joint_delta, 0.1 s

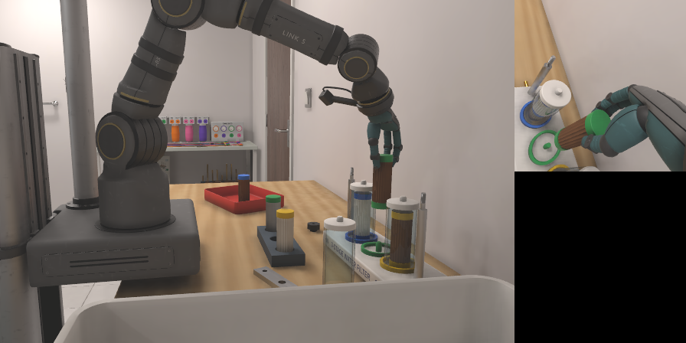R joints 37 19 22 97 29 43 -65, 534 -67 216, 0 0 -100, 87 50 0, 28, tips 13 19 104, 21 59 105, 6 60 105. Torso joints 582. Base. Camera 144 -812 328, 18 97 -16, 98 -19 0

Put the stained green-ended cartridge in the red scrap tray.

R484462496433475598560485t504534486i497481494m499483493 B500500500
